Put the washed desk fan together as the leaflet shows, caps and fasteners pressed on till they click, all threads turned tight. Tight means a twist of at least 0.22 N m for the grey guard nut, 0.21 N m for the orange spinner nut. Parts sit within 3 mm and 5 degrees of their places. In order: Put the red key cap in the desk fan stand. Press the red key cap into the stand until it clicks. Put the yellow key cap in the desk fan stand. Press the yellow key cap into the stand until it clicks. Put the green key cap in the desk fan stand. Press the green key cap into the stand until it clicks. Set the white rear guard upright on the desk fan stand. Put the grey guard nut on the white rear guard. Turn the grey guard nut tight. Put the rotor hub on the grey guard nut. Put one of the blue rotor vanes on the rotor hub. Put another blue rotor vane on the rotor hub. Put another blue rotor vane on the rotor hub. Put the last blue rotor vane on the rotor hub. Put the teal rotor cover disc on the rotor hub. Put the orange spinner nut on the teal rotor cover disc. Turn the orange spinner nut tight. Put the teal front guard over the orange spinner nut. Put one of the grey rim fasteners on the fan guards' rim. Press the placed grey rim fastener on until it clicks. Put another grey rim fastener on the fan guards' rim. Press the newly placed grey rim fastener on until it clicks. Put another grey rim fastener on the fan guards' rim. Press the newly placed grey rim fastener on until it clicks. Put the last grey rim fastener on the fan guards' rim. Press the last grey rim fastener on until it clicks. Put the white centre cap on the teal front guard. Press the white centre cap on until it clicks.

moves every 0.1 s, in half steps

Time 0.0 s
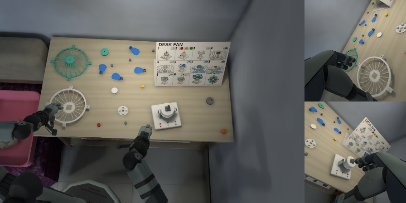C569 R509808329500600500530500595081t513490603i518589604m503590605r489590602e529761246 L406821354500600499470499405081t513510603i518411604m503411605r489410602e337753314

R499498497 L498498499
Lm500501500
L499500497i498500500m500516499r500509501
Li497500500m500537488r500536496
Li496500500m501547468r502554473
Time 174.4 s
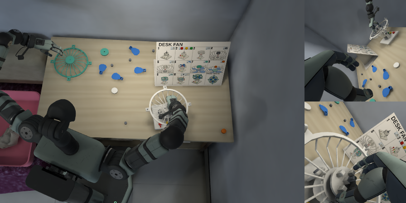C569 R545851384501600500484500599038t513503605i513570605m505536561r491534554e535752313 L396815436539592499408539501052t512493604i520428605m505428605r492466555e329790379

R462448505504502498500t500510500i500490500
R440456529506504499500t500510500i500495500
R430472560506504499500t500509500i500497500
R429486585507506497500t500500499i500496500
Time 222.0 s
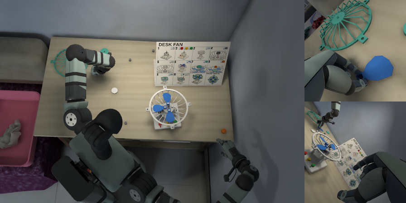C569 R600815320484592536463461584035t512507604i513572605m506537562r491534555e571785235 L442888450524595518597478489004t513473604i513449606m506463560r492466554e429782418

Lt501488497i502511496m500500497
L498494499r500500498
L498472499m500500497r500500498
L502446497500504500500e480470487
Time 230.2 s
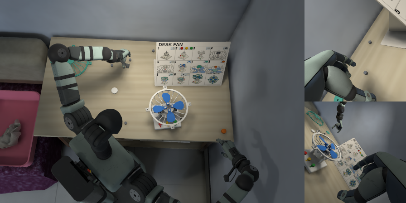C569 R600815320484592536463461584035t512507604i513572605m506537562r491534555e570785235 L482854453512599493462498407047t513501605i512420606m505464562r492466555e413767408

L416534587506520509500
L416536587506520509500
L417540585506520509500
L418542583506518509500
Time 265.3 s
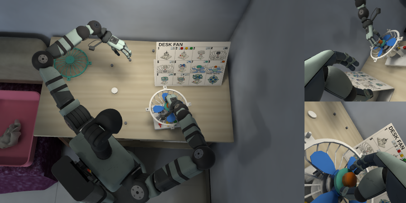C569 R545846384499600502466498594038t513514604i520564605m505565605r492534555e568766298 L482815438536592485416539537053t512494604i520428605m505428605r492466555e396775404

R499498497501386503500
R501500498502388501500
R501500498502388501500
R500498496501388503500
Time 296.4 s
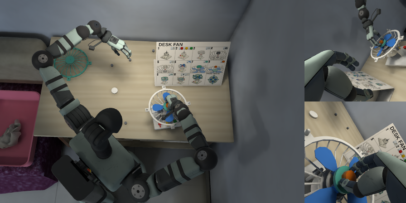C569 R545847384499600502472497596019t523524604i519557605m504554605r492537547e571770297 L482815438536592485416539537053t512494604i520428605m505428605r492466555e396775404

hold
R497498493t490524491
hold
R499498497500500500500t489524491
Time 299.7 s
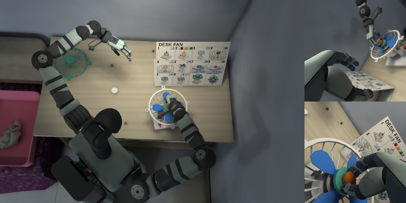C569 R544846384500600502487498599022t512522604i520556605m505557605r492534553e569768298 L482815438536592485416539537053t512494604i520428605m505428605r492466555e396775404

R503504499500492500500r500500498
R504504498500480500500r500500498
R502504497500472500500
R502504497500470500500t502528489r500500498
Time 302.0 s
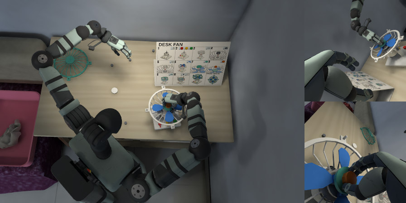C569 R544847384497600501410497543024t512521604i521557606m505557606r492536546e566773308 L482815438536592485416539537053t512494604i520428605m505428605r492466555e396775404

hold
Ri500501500m500501500
Rt499499500
Rt499496500i500504500m500504500
Rt499494500i499506499m500506499r500499504
Rt500494500i499504499m500506499r500498505
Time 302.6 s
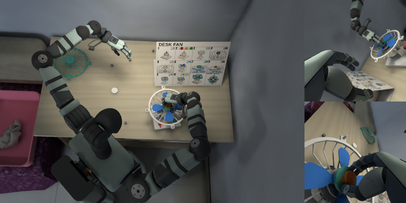C569 R545847384498600501410497543031t512518604i521561605m505562605r492536547e566773308 L482815438536592485416539537053t512494604i520428605m505428605r492466555e396775404

Rt500495501m500502500r500498506
Rt500499500r500499505
R499496494t501504500i500499500m500499500r500500504
Rt501511499i500496500m500496499r500500501
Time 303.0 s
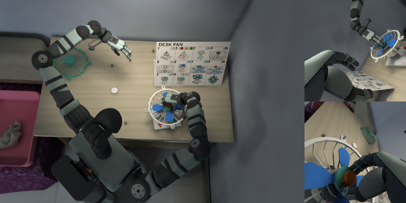C569 R544847384497600501410497543036t512515604i520563605m505564605r492534554e566773308 L482815438536592485416539537053t512494604i520428605m505428605r492466555e396775404

Rt501516497i499493499m500494498r500500498
R501498498t500498500i500501500m500500501r500500501
Rt500494501i500503501m500502501
Rt500492501i500504501m500503501
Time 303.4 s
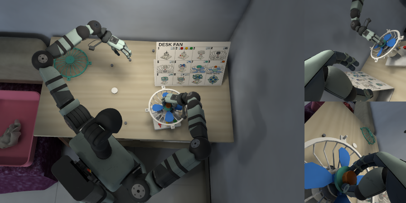C569 R545847384497600501410497543030t513519604i520562605m506562605r492534555e566773308 L482815438536592485416539537053t512494604i520428605m505428605r492466555e396775404

Rt500496500i500501500m500501500
Rt500499500
R499500497
R497500498t500501500
R497500498
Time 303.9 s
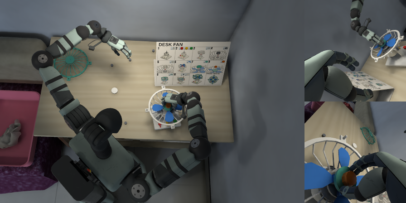C569 R544847384497600501410497543035t513515604i520563605m506563605r492534556e566773308 L482815438536592485416539537053t512494604i520428605m505428605r492466555e396775404

R498502496
hold
R499502497
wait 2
R501502498500492500500
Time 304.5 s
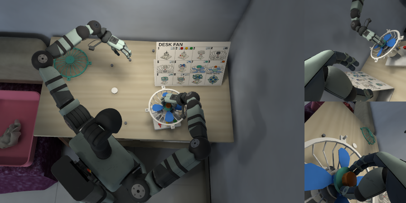C569 R544847384497600501410497543035t513515604i520563605m506563605r492534556e566773309 L482815438536592485416539537053t512494604i520428605m505428605r492466555e396775404

R502502497500484500500
R499502497500482500500
R499502497500484500500t499501500
R499502497500488500500
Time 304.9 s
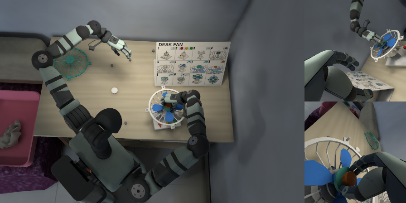C569 R544847384497600501406497533035t514515604i520563605m505562605r492534556e564773311 L482815438536592485416539537053t512494604i520428605m505428605r492466555e396775404

hold
hold
R499502497500490500500t498502500m500501501
R499502497500482500500
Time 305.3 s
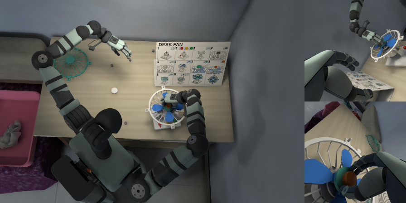C569 R544847384497600501404497528034t514515604i520563605m505562605r492534556e563773312 L482815438536592485416539537053t512494604i520428605m505428605r492466555e396775404

R499504497500478500500
R499504497500480500500t498502500
R499504497500488500500m500502501
Rt497502500
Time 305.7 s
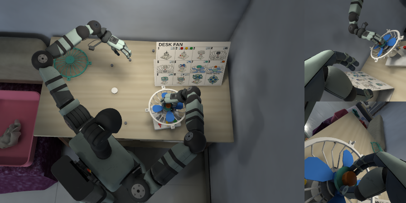C569 R544847384498600501401497516034t513515605i520563605m505562605r492534556e561773315 L482815438536592485416539537053t512494604i520428605m505428605r492466555e396775404

R499504497500498500500
hold
hold
R498504496500496500500
R498504496500492500500t500501499
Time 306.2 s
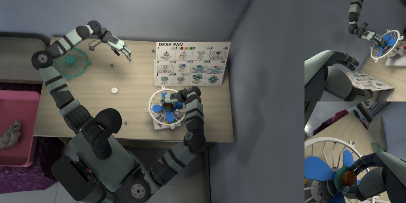C569 R544847384498600501401497515034t512516605i520563605m505562605r492534556e561774316 L482815438536592485416539537053t512494604i520428605m505428605r492466555e396775404

hold
Rm500503500
R499500497t500502500
R499498497t500501500i500502500m500505500
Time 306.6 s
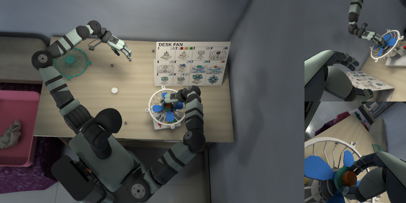C569 R544847384497600501401497512035t512516604i520563605m505564605r492534556e561774316 L482815438536592485416539537053t512494604i520428605m505428605r492466555e396775404

R499494497t501500500m501504501
R499492497
R499492497t501499500m500499500
hold
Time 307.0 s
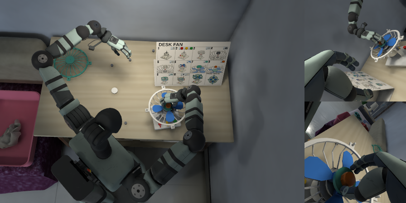C569 R544846384498600500401498512037t513515604i520564605m505566606r492534556e560773316 L482815438536592485416539537053t512494604i520428605m505428605r492466555e396775404

hold
Rt500499500m500499500
Rt500501500i500499500m500498500
R499500497t500503500
R499502494t501512499i500495500m500495499r500500498
R499504494t500501500i500500501m500499500r500499500
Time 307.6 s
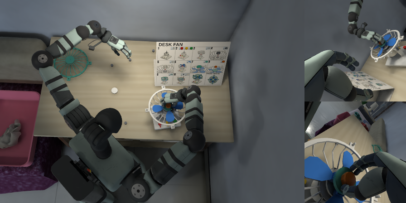C569 R544847384498600500401498512029t513520604i520562605m505562605r492534555e560773316 L482815438536592485416539537053t512494604i520428605m505428605r492466555e396775404

R500506496t500497500i500500501r500500501
R499506497i500501500r500500501
R499504497500498500500
R501506498500490500500t500497501
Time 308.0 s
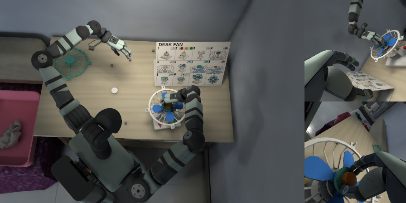C569 R544847384498600501401498510033t513517604i520563605m505563605r492534556e560773316 L482815438536592485416539537053t512494604i520428605m505428605r492466555e396775404

R501506498500482500500t499497501
R502506497500480500500
R502506497499480502500t498496501
R501506498499480502500t497495501
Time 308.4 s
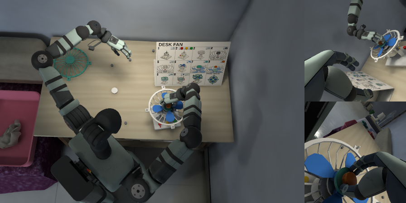C569 R544847384498600500400498496032t515518605i520563605m505563605r492534556e558774320 L482815438536592485416539537053t512494604i520428605m505428605r492466555e396775404

R501506498500482500500
Rt496495500
Rt495495500
Rt495495500
Rt495495500
R501506498501498503500
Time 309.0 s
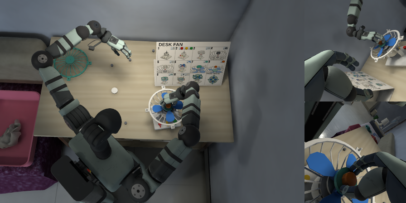C569 R544847384498600500401498490034t513516605i520563605m505563605r492534556e556775322 L482815438536592485416539537053t512494604i520428605m505428605r492466555e396775404

R501506498501494498500
R501506498500488496500t496496500
R501504498499484497500t498498500
R501504498500484500500t501502500
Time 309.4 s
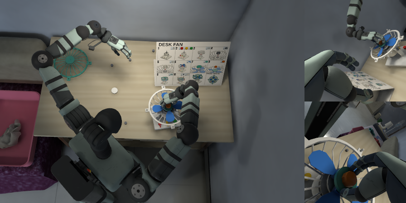C569 R544847384500600500402500483038t510512605i520563605m505563605r492534556e554775324 L482815438536592485416539537053t512494604i520428605m505428605r492466555e396775404

R500504496500488500500t503503500
Rt503503500
hold
hold
